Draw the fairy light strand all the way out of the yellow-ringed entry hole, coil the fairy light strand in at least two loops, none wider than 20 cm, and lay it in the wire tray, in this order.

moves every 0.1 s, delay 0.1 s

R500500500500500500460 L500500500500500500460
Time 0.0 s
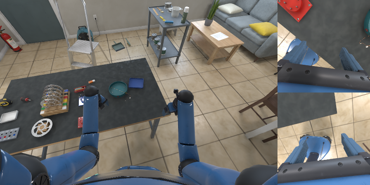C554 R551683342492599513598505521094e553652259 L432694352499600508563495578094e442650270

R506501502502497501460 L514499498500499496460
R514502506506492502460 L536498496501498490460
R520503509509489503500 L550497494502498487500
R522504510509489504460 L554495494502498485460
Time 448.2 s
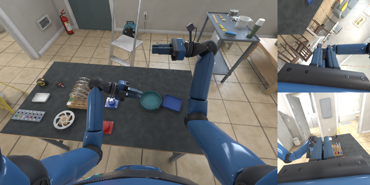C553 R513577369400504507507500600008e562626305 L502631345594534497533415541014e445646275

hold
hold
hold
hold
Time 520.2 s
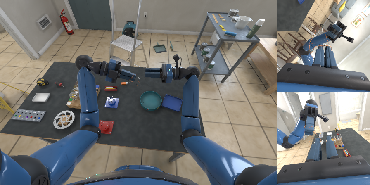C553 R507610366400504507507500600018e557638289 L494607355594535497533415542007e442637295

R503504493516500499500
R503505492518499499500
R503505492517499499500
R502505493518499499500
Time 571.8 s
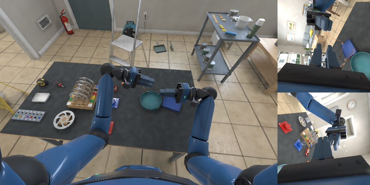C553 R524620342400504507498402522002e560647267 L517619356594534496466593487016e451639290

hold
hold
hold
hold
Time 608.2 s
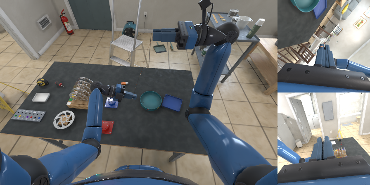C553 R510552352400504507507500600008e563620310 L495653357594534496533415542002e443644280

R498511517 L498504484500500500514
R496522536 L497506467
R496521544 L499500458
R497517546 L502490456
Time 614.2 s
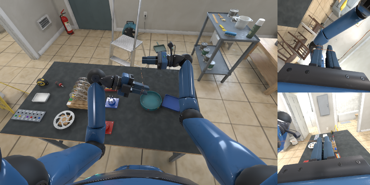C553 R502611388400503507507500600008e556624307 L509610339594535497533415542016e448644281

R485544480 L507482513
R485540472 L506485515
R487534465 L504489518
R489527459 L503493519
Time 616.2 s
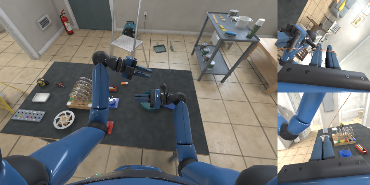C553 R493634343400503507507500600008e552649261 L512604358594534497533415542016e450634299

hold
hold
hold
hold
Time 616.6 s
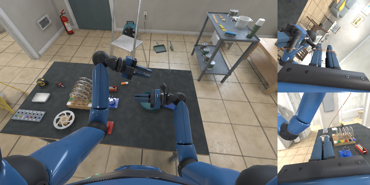C553 R493634343400503507507500600008e552649261 L512604358594534496533415542016e450634299

hold
hold
hold
hold
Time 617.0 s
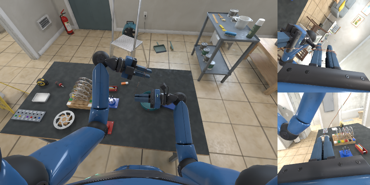C553 R493634343400503507507500600008e552649261 L512604358594534496533415542016e450634299

hold
hold
hold
hold
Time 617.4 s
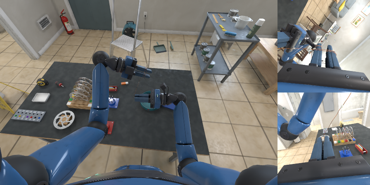C553 R493634343400503507507500600008e552649261 L512604358594534496533415542016e450634299

hold
hold
hold
hold
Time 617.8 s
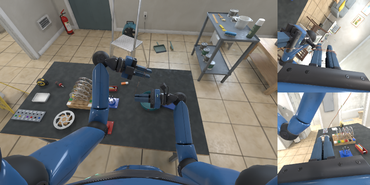C553 R493634343400503507507500600008e552649261 L512604358594534496533415542016e450634299

hold
hold
hold
hold
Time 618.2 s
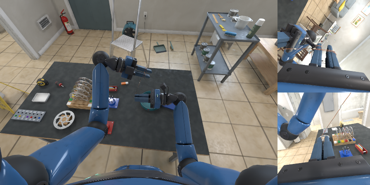C553 R493634343400503507507500600008e552649261 L512604358594534496533415542016e450634299

hold
hold
hold
hold
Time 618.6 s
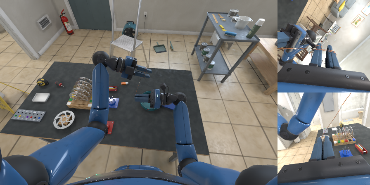C553 R493634343400503507507500600008e552649261 L512604358594534496533415542016e450634299

hold
hold
hold
hold
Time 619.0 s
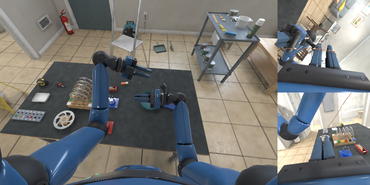C553 R493634343400503507507500600008e552649261 L512604358594534496533415542016e450634299

hold
hold
hold
R504486483 L499505503
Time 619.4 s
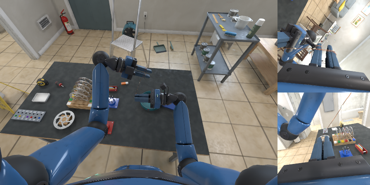C553 R493634343400503507507500600008e552649261 L512604358594534496533415542016e450634299

R509472468 L497510506
R513463468 L495512505
R515457475 L495512501
R517454487 L496511498
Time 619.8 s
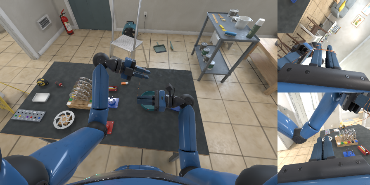C553 R497621332400504508508500600008e552650254 L511608360594534496533415542016e449635298

R517453499 L496510497
R517456510 L497509496
R515461518 L498506495
R513467525 L498503493
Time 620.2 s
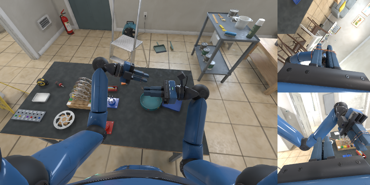C553 R505602333400504507507500600008e555648263 L509613358594534497533415542016e449637295

R511475531 L499502492
R508483536 L500500493
R505491540 L500498495
R501500540 L500498496
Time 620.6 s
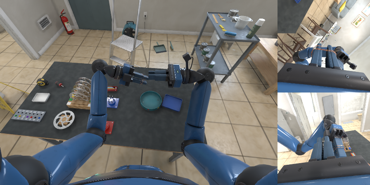C553 R509592347400503507507500600008e558642281 L509613355594534497533415542016e448639292

R499508537 L501498497
R497512529 L501498497
R495514520 L501497498
R494517513
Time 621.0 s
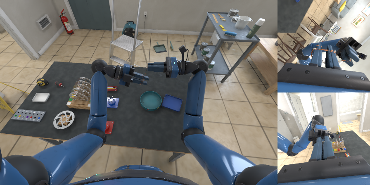C553 R508596362400503507507501600008e558637290 L509612354594534497533415542016e448639291

R494517509 L500498500
R496512505
R498506501 L500499500
hold
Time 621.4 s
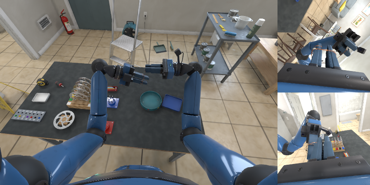C553 R506602365400503507507500600008e557637291 L509612354594534496533415542016e448639292

hold
hold
hold
hold
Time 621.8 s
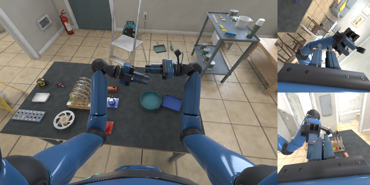C553 R506602365400503507507500600008e557637290 L509612354594534496533415542016e448639292

hold
hold
hold
hold
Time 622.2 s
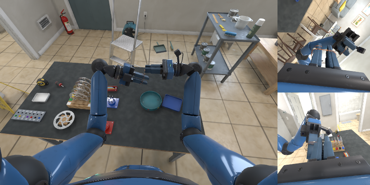C553 R506602365400503507507500600008e557637290 L509612354594534496533415542016e448639292

hold
hold
hold
hold
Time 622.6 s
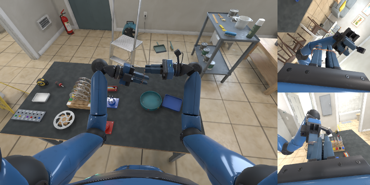C553 R506602365400503507507500600008e557637290 L509612354594534496533415542016e448639292

hold
hold
hold
hold
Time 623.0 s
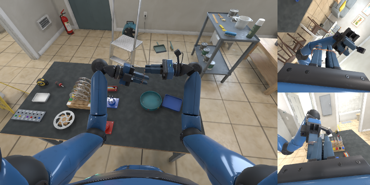C553 R506602365400503507507500600008e557637290 L509612354594534496533415542016e448639292

hold
hold
hold
hold
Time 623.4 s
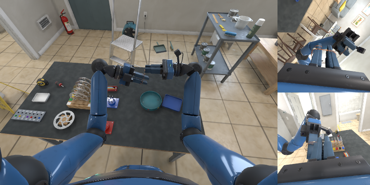C553 R506602365400503507507500600008e557637290 L509612354594534496533415542016e448639292

hold
hold
hold
hold
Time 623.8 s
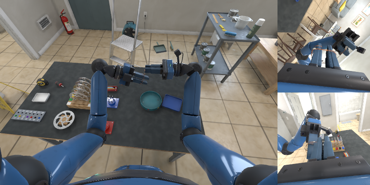C553 R506602365400503507507500600008e557637290 L509612354594534496533415542016e448639292

hold
hold
hold
hold
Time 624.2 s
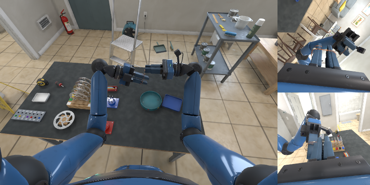C553 R506602365400503507507500600008e557637290 L509612354594534496533415542016e448639292

hold
hold
hold
hold
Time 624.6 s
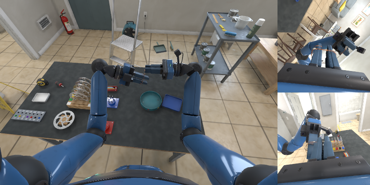C553 R506602365400503507507500600008e557637290 L509612354594534496533415542016e448639292

hold
hold
hold
hold
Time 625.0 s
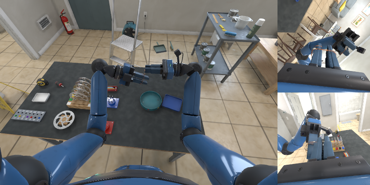C553 R506602365400503507507500600008e557637290 L509612354594534496533415542016e448639292

hold
hold
hold
hold
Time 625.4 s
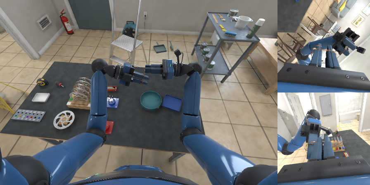C553 R506602365400503507507500600008e557637290 L509612354594534496533415542016e448639292

hold
hold
R500499500500500500510
R500499500500500500508
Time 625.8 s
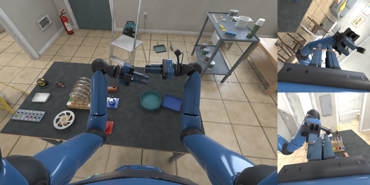C553 R506602365400503507507500600008e557637290 L509612354594534496533415542016e448639292

R500500500
hold
hold
hold
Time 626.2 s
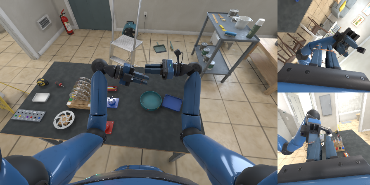C553 R506602365400503507507500600016e557637291 L509612354594534496533415542016e448639292

hold
hold
hold
R500499501
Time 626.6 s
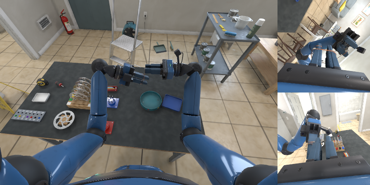C553 R506602365400503507507500600016e557637291 L509612354594534496533415542016e448639292

R500499502
R505499501
R513497499
R518496499
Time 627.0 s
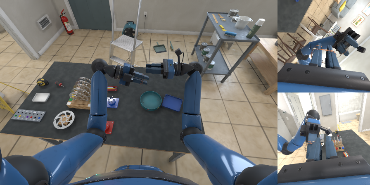C553 R508602366400504507507500600016e558637291 L509612354594534496533415542016e448639292

R520495499
R519495498
R518495498
R513496499
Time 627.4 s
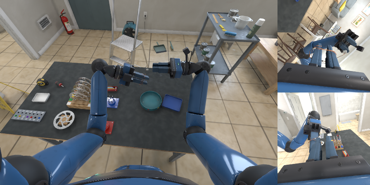C553 R515600365400503507507500600016e561636292 L509612354594534496533415542016e448639292

hold
hold
hold
hold
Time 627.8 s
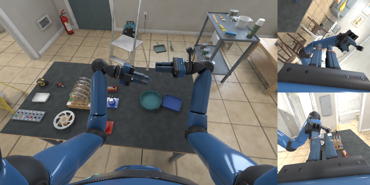C553 R519599365400503507507500600016e563635292 L509612354594534496533415542016e448639292

hold
hold
hold
R499502498507501501540
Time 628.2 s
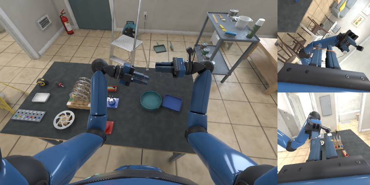C553 R519599365400503507507500600016e563635292 L509612354594534496533415542016e448639292

R498505496514502503540
R498506495517502504540
R498506495517502504540
R497506495517502504540
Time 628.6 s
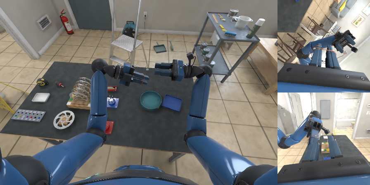C553 R518601364401497510510480598037e562638288 L509612354594534496533415542016e448639292

R497506495516502505536
R497506495516502505500
R498506495517502504500
R498506494517502504500
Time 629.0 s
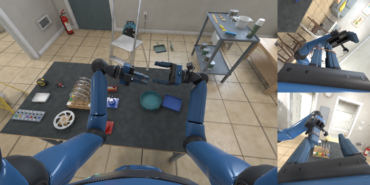C553 R517604362401488511515457589080e560641283 L509612354594534496533415542016e448639292

R498506494516502504500
R497506495516502504500
R497505495516502504500
R498506495516502504500
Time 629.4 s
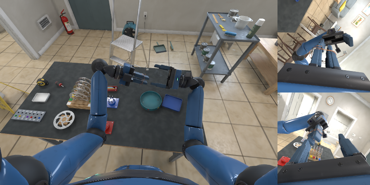C553 R516606360403480511521440577080e559643279 L509612354594534496533415542016e448639292

R498506494516502504500
R498506494516502504500
R498506494517502504500
R498506494517502504500
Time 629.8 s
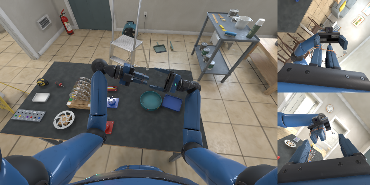C553 R515610357405471507528422556080e558644276 L509612354594534496533415542016e448639292

R498505494515501504500
R498503497509501502500
R499501499
R500500500500500500500
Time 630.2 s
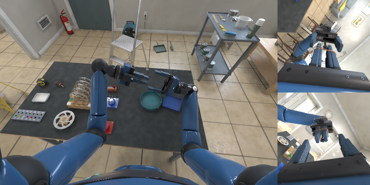C553 R514611355406466504532415541080e557645275 L509612354594534496533415542016e448639292

hold
hold
hold
hold
